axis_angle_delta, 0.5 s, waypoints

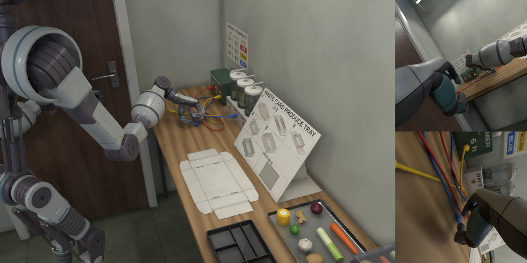R 674 -330 822, -41 -53 -75, 77 -64 4, 14, tips 24 34 132, 26 82 134, 9 54 93. L 476 110 928, 54 -47 -71, -54 46 -71, 16, tips 24 -32 133, 26 -84 135, 8 -54 93. Base. Camera -654 -1138 1730, 73 44 -53, 48 -87 -6

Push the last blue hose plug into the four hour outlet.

right position: 0.0 -0.3 -0.9; rotation: 0.01 -0.01 -1.00 3.6; gripper: 1.5; thumb: 0.0 -0.1 0.0; index: 0.0 0.1 0.0; middle: 0.0 0.0 0.0
left position: 0.0 0.0 0.0; thumb: 0.0 0.0 0.0; index: 0.0 0.0 -0.1; middle: 0.0 0.0 0.0
base: 0.0 0.0 0.0
